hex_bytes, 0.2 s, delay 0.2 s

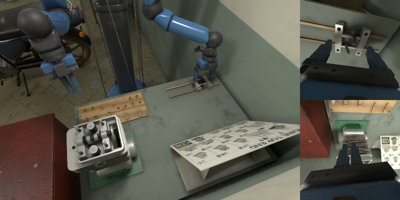R -261 440 319, 22 91 -36, 85 0 52, 12. L 306 656 583, 4 99 -13, 95 0 32, 94. Base. Camera 714, 0 84 54, 100 -1 0

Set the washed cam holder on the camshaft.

800800800800800800E0781A8068A67FE8037E4000800800800
